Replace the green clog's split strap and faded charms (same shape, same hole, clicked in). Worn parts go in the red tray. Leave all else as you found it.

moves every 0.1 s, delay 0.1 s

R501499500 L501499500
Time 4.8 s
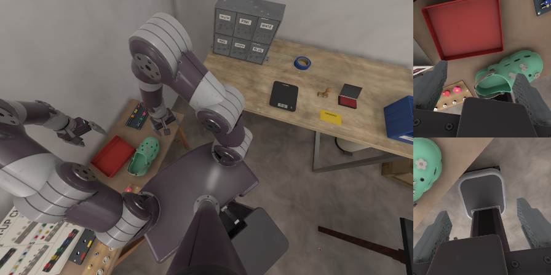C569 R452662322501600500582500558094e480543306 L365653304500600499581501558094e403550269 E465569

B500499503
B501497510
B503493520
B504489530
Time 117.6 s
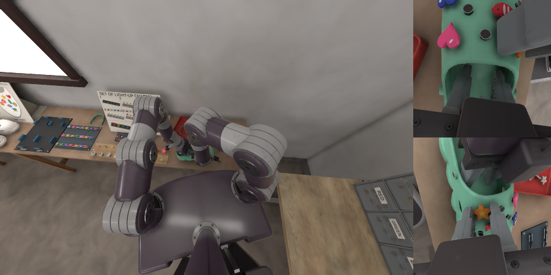C561 R486700329481586547500452588024e498581301 L474713336542591497493500400030e450593327 E487561

hold
hold
R500498499
R500500500500500500510 L499500499
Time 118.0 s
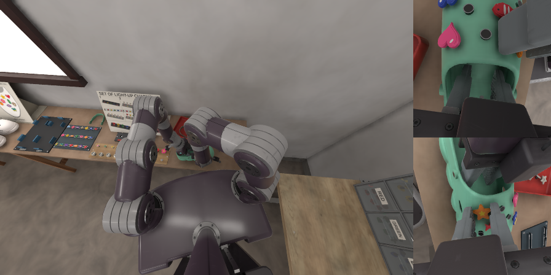C561 R486699329481586547500452588024e498580300 L475712335542591497493500400030e450592326 E487561

L496492500
R500499500500501500506 L491481500
R502495498500502501500 L490470501
R506491496499505502500 L490464500500499500488
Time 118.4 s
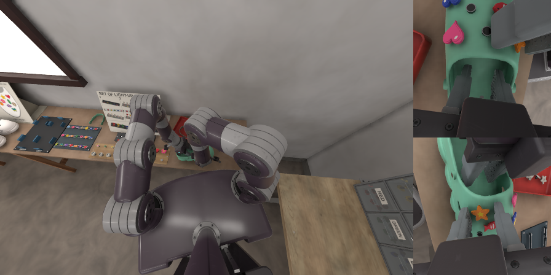C561 R486700329481586547501452588032e498580300 L473709335542591497493500400030e448588325 E487561

R510491498499509504500 L490463500499494502500
R513493503499514505500 L490467500499489504500
R515494506498516506500 L491477502501486507500
R515494507498517506500 L492487503504485510500
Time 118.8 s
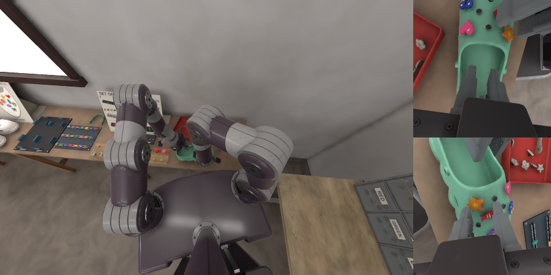C561 R490696329483586548515454587030e501577300 L468694336539592501502500400018e446574320 E487561

R515495506498518506500 L493492502506485510500
R515495506498518507500 L492493501506485510500
R515494506498517507500 L491493501506484510500
R515494507498517506500 L490493501505483509500
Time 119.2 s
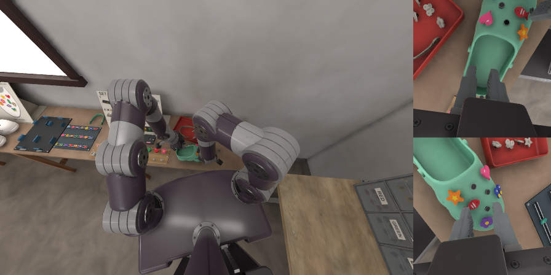C561 R495694332487586549539459583030e505575301 L465690337527595513521508403018e450567315 E487561

R515494506498517506500 L490493500504482507500
R515494506498518506500 L491493500503481505500
R515495506499518506500 L491493500502481503500
R515495506499517506500 L490492499501481500500
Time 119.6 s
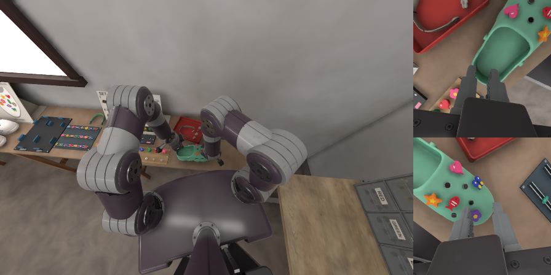C561 R503692335492587549566468568030e510572303 L460687338509596526547519414018e453565306 E487561

R515494506498517506500 L490492499498481499500
R514494506498517506500 L491492499496482498500
R512496505499514505500 L493494499494486498500
R510497504499511504500e509497498 L494496498493490499500
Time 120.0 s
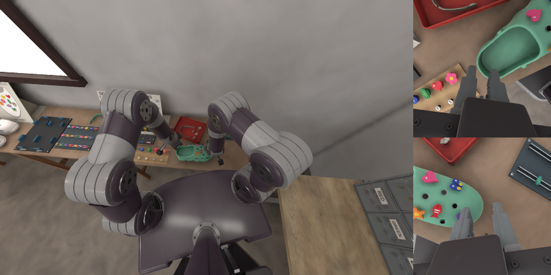C561 R509690338496588548584477550030e515570305 L456684337502597525569516430018e453563301 E487561

R508497503499510503500 L495497498493492499500
R507496502499509503500 L496497498494493500500
R507496502499508503500 L496497498494493500500
R507497502499507503500 L496498497495494500500
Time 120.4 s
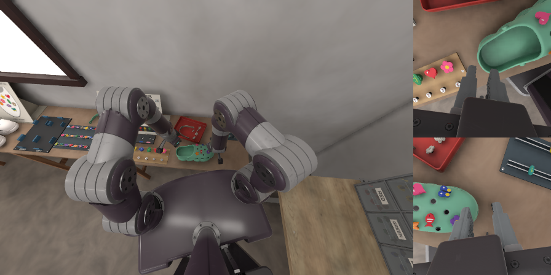C561 R512688340498588547592483536030e518568304 L454682337501599516579509439018e452561302 E487561

R506497502500507502500 L497498497495494500500
R506497502500507502500 L498497497495494500500
R507497502499509503500 L497496497495492499500
R511496504498514505500 L494495498494487499500
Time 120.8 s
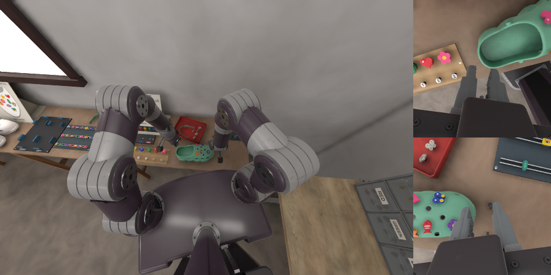C561 R515687341500589546596487526030e520567304 L452681336500600508584504446018e451561303 E487561

R514495505498517506500 L493494498495485499500
R515495505498517506500 L495495498497487500500
R513495504499515506500 L497496498498491501500
R510496504499512504500 L498498499
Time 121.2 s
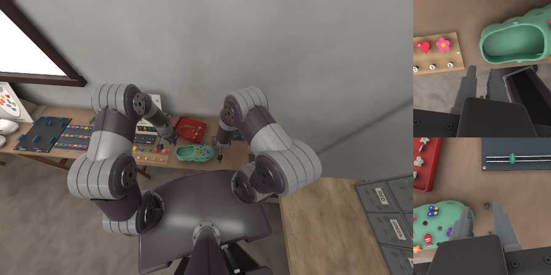C561 R521685343502590543600496504030e525565305 L450679335501600501593500463018e449560303 E487561

R507497502499508502500
hold
hold
hold
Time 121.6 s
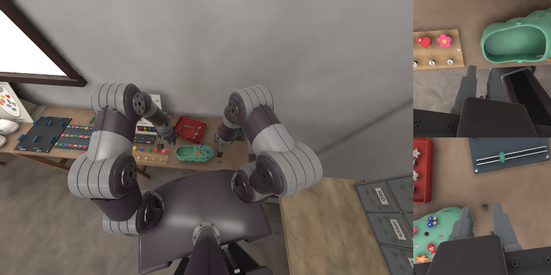C561 R524684345504591541600500491030e527564305 L449679335500600500594500467018e449560303 E487561

hold
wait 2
L501499499
hold
hold
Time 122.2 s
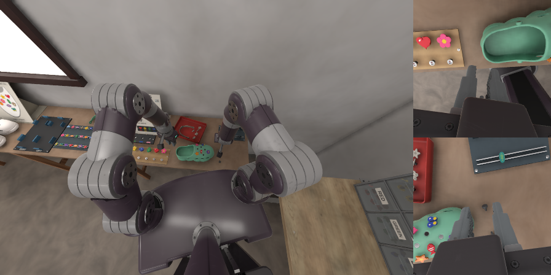C561 R524684345504591541600500491030e527564305 L450679335500600500594500467018e449560303 E487561

hold
B500501500
B501505499
B502511498
L498499499 B504518496
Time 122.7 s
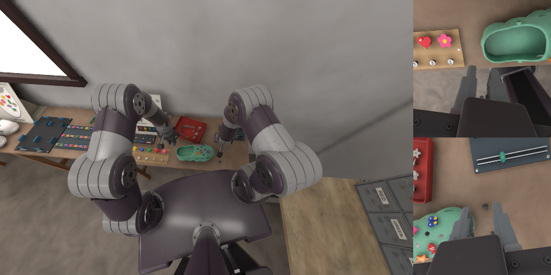C561 R523684345504591541600500491030e526564305 L449679335499600500594500467018e449560303 E487561

R497499499500500500500 B505524493
B506530492
B507536491
B509542489
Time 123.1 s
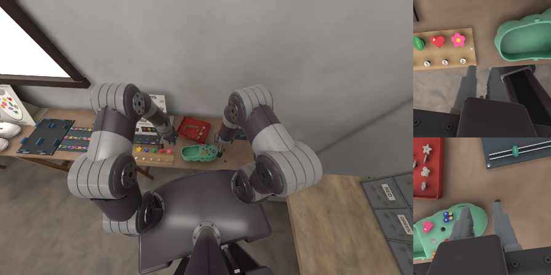C561 R523684345503591541600500491030e528565305 L449679335500600500594500467018e450560303 E487561

B510547487
B510551486
B511555486
B512559485
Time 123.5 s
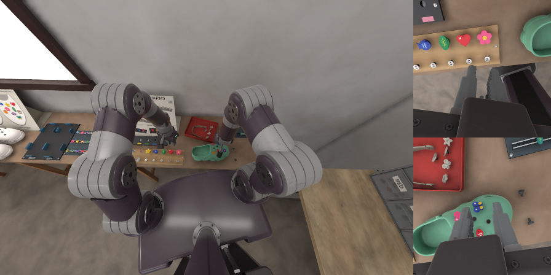C561 R523684345504591541600500491030e529565305 L449679335500600500594500467018e451560303 E487561

B513563484
B514566483
B514568482
B515569481
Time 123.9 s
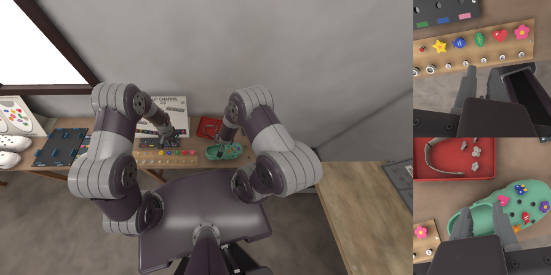C561 R523684345504591541600500491030e530565306 L449679336500600500594500466018e452560303 E487561

B515571481
B515572481
B515571481
B515571481
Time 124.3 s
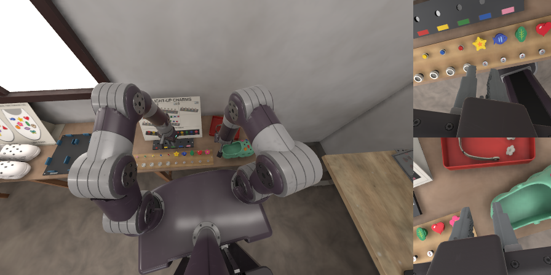C561 R523684345504591541600500491030e530565306 L450679336500600500594500466018e453560303 E487561

B514570482
R501499499 B514568482
B514565483
B513563484
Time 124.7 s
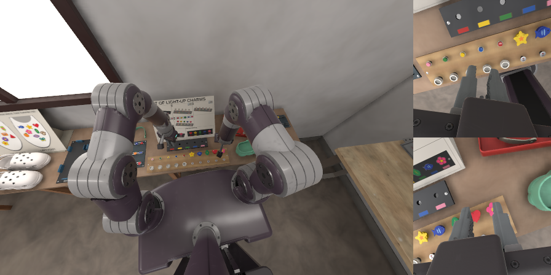C561 R524684345504591541600500491030e527564305 L450679336500600500594500466018e450560303 E487561

B512560484
B512555485
B511551487
B509547488
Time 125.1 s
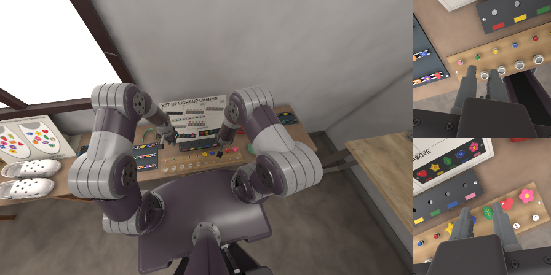C561 R524684345504591541600500491030e530564306 L450679336500600500594500466018e452560303 E487561

B508542489
B508536490
B506530492
B505524494
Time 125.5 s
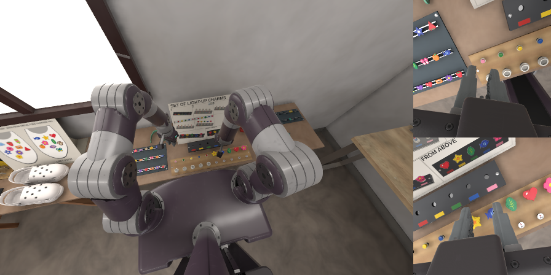C561 R524684345504591541600500491030e528564305 L450679336500600500594500466018e450560303 E487561

B504518495
B502512497
hold
hold
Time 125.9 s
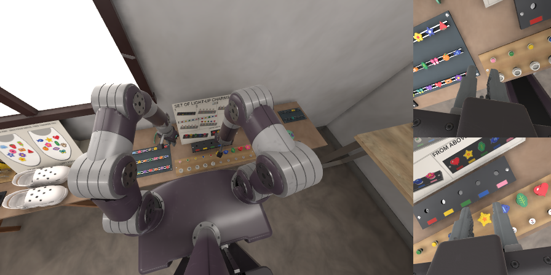C561 R524684345504591541600500491030e528564305 L450679335500600500594500466018e450560303 E487561

hold
hold
hold
hold
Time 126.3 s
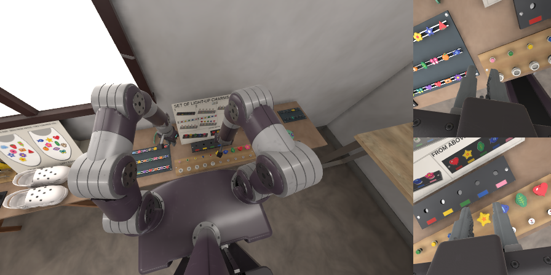C561 R523684345504591541600500491030e526564305 L449679335500600500594500466018e449560303 E487561

hold
hold
hold
L492503505500498500500e495508500
